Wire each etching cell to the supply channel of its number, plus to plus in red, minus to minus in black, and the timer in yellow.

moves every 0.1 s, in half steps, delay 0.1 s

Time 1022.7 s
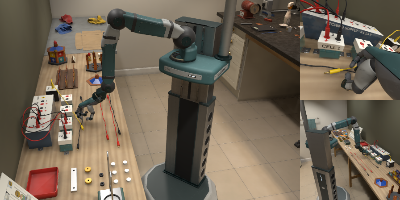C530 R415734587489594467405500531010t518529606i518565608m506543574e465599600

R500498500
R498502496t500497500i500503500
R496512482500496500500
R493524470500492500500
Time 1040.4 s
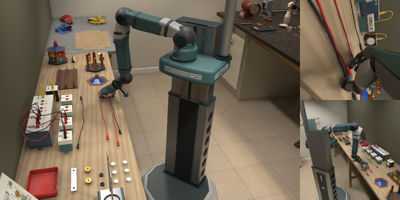C530 R436741663488583554402500479007t516528605i519557607m506543574e470607644

Ri500496500
Ri501496500
Ri501496500
Ri500496500
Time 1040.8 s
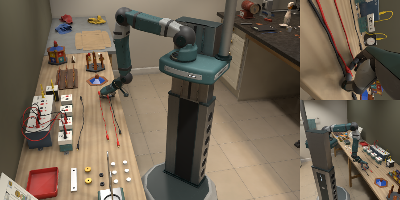C530 R436741663488583554402500479005t516528605i519553607m506543574e470607644

Ri500496500
Rt502504499i501497498
Rt503514495i503489493m500500498
Rt504522490i504482486m500500497
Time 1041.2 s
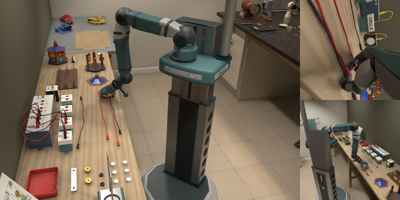C530 R436740663488583554402500479004t516529606i519552607m506543574e470606644

Rt504523487i505479483m500500497
Rt505523486i506477482m500500497
Rt505524485i506476481m500500497
Ri506475480m500500497
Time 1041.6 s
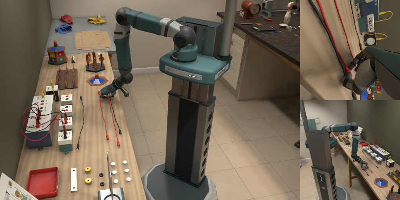C530 R437740663488583554402500479002t516532607i519554609m506544570e470606644

hold
Rt505524483m500500497
hold
hold
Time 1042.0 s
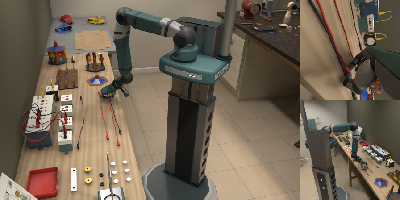C530 R437740663488583554402500479001t516533608i519554609m507544566e470606644

R493504502i506474479m500500497
R492498501
R489492502500498500500
R488486499t505525481i507474476m500501499
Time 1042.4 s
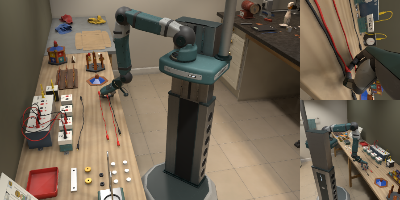C530 R435739663488583554402500478001t516533608i519554610m507544564e470605644

R485482496500498500500t504522484i505476480m500501499
R484486495500498500500t503518488i504479484m500501498
R487492498t503514491i504483488m500501498
Rt502513491m500501499
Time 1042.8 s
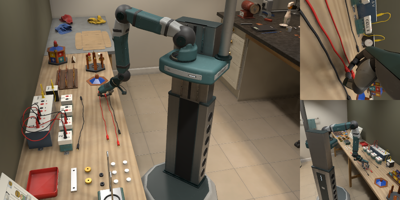C530 R433737662487583554403500477002t516533609i519554610m507545562e470602642

hold
hold
R504512501493506500500
R506522502487512498500
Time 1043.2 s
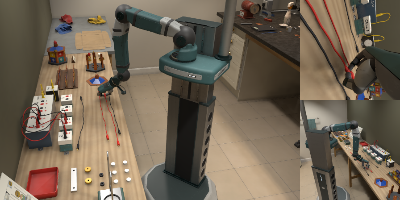C530 R433737662488584553402500479002t516533608i518554610m507546561e470603643

R506526502490510497500
R503522500t502510494i503487492m500500501
R501514498t501504498i501495497
Rt500499500i500501500m500500499
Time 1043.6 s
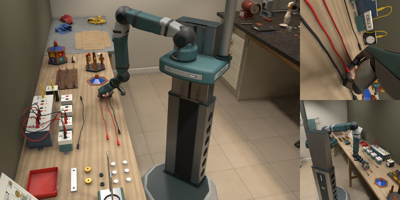C530 R433740663491586549401499483003t516532608i519554610m506546562e470605643

R503514500t500497500i500503501m500500499
Rt500494500i499505501
Rt501492500i499512500m500499505
Ri498513500m500498508
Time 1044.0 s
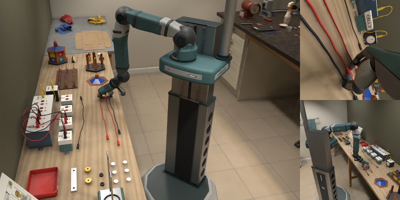C530 R433741663491587549401500483008t516528607i519556607m507545562e470605643

Rt502496499i498513500m500500507
Rt503503500i500500502m500499509
Rt502504500i500498501
Ri500497502
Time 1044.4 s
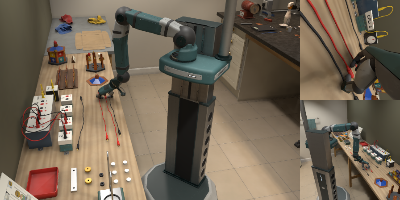C530 R433741662491587549401500483011t516528606i518563607m507543573e470605643

Rt501504500i500496501
Rt501504500
Ri500496501
Rt501503500i500496501
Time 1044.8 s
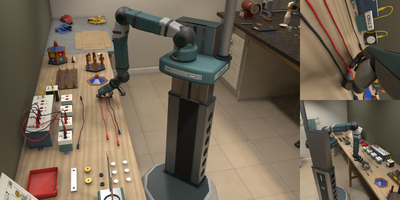C530 R433741662491587549401500483005t517531606i518560607m507543574e470605643

Rt501503500i500496501
Rt501503500
Rt500498500i500496501
Rt501503499i501496499
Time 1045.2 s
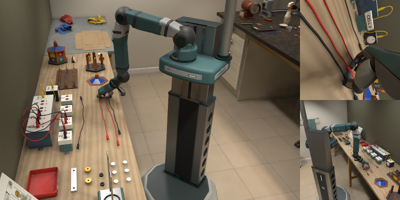C530 R433741662491587549401500483002t517533606i518558607m507543574e470605643

Rt502513494i502488494m500500497
Rt503522488i504482488
Rt504523486i505480486m500500497
Ri505479486m500500497
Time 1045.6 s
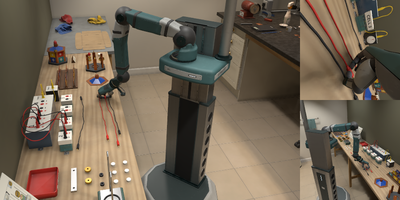C530 R433741663491587549401500483000t517536605i519557607m507543571e470605643

Rm500500497
Rm500500497
Rm500500497
hold
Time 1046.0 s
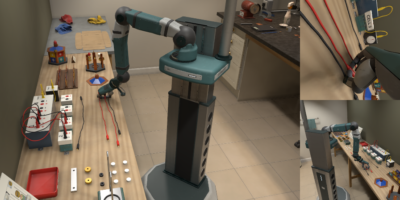C530 R433741663491587549401499483000t518537604i519557607m507543567e470605643

Rt503520487m500500497
hold
R503496500
R503482500498500499500m500501498
R496458489494506505500
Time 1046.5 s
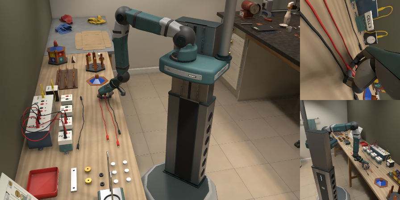C530 R433739662491587549401500483000t518537605i519557607m507544564e470604643

R492440474486512512500t502516491i504482489m500501498
R487432460480516517500t501512493i503486492m500501498
R485432454475518519500t501510495i502488494m500501498
R485436451473518519500t501512493i503486492
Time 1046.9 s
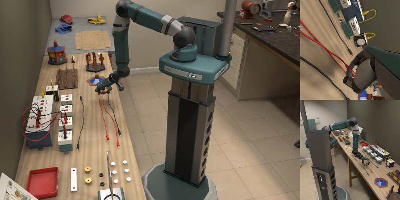C530 R431726654486592538401487495000t518537605i518557608m507545562e472592638

R485438451473518519500t502515491i503484490
R482446451471518521500m500500501
R482458454471516521500t502512493i503488492m499500500
R481470455471516518500
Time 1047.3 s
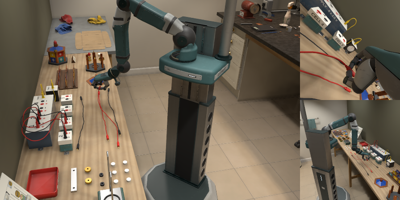C530 R427715644476595521404473511000t518536605i518557608m507545562e474584632

R481478458470516517500t502514492i503486491
R480486460468516519500t502512494i503488493
R482492461468516519500m501500501
R482496461470514517500t502514492i503486491
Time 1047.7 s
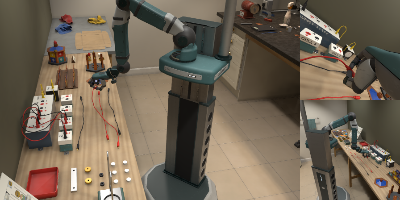C530 R423711635465594502411466530000t518536605i518557608m506545562e472584628

R482496461468514516500t502512494i503488493
R482496461467514517500t501510495i502490494
R482496461467512517500t502511494i503489493
R482496461466512515500i503488493
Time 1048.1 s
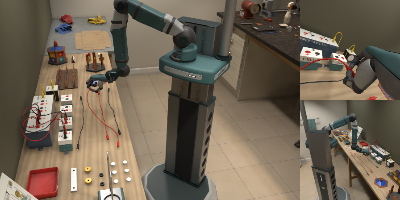C530 R418710626454587485419465546000t518536605i520557608m507545562e470587624

R482496461466510515500t501510495i500490494
R482496461465510516500t502509495
R482498461464510515500t502511495
R481496463465508513500t502510495
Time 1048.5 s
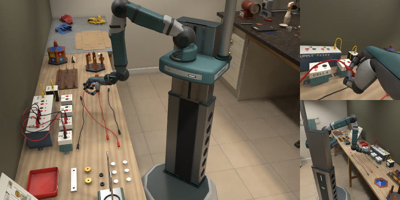C530 R414709617443575467426471561000t517536605i518557608m507545562e467591619

R482496461465508513500
R482498461463508512500
R482496461463506512500
R483496462464506511500
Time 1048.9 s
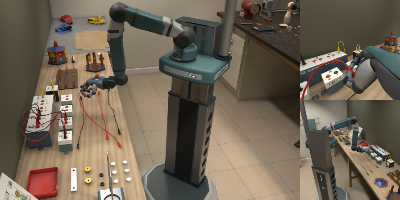C530 R410707609435559453432482571000t517536606i518557608m507545562e465596615

R481496463463506512500
R478498463462504511500
R475500461463504509500
R459508464467502507500
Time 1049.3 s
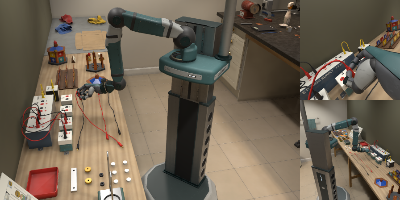C530 R405706600429540442436498577000t517536605i518557608m507545562e464601610

R441514468472502507500
R431524478482500504500t502511494i502489493
R428528488t503514493i503487492
R452520497t503516491i503485490
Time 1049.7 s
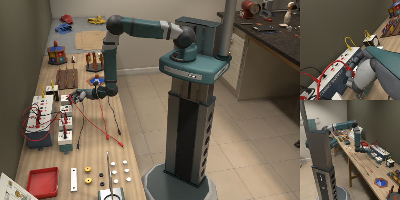C530 R391710595428529437436507577000t517536605i518556608m507545562e462609606

R482508501t503518489i504483488
R498500503
Rt503514492i503486491m500500499
Rt502510495i502490494
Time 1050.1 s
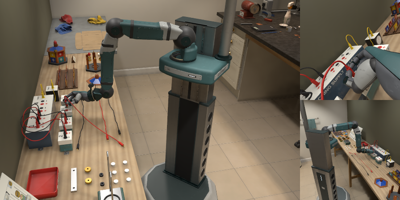C530 R389711595428529437436506577000t518536605i519556608m507545562e462610606

hold
R500502500498500499500
R497512500
R494518501497502500500
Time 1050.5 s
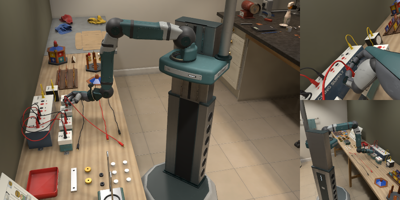C530 R389712595428529437436507577000t518536605i519557608m507545561e462611606

R493516500
R493510500
R494508501
R496508502502500497500
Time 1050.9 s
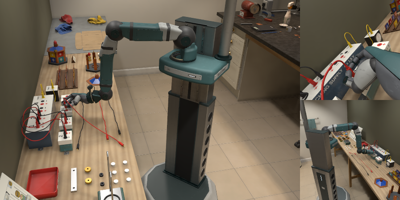C530 R387715595427528437437508577000t518536605i519557608m507545561e461614606

R500506500510498493500
R503502500520494490500
R507500500525492487500
R509500502525492487500
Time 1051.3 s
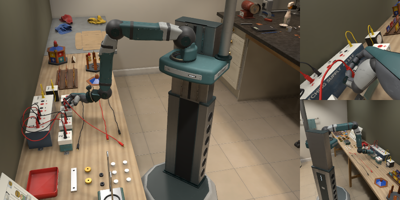C530 R388716595432540439434503575000t518536606i519557608m507545561e462611607

R507500500514494491500
R504502501505498496500t502512493i502488492m500500501
R503502500t502515492i503486491
Rt502517490i502484489
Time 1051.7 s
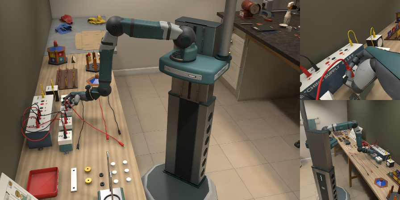C530 R388716595435547440432500574000t519536606i520557608m507545562e462608607

Rt502519489i502482488
Rt503521487i504480486
Rt503523484i504478483
hold
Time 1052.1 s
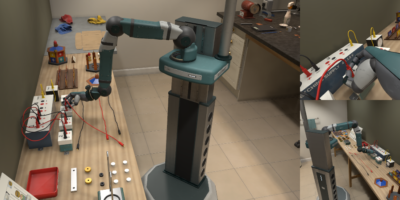C530 R388716595435547440432500574000t518536606i519557608m507545562e462608607

hold
R502504501
R502508501
R503512500
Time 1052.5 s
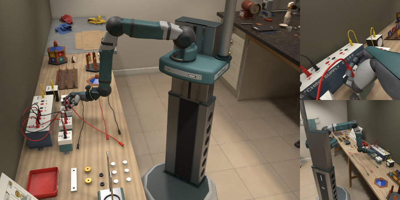C530 R388717595435547440432500574000t519537606i519557608m507545562e462609607

R503514500
R506514499
R506518499
R507522498
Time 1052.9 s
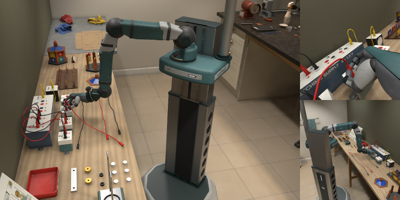C530 R388719595435546440432500574000t519537605i519557608m507545562e462611607

R507524498
R507522498
R505524496
R508526496
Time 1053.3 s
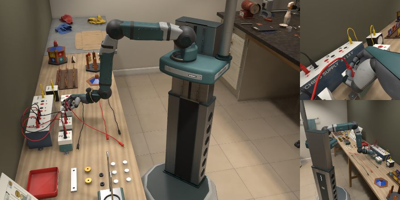C530 R388720594435546440432499573000t521538604i519557608m507545562e461613606

R511524498500500497500t500520487
R510526503
R511526506
R506526505
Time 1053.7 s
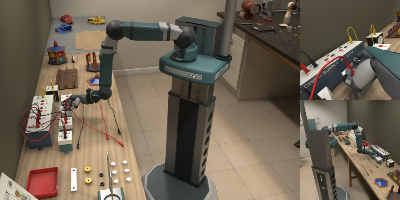C530 R388721594435546440432499573000t522538604i519558608m507545562e461613606

R505522504t499514493i502484490
R503510502t499503498i500496498
R503498502t500499500i500501500
R502494501t500497501i500503500
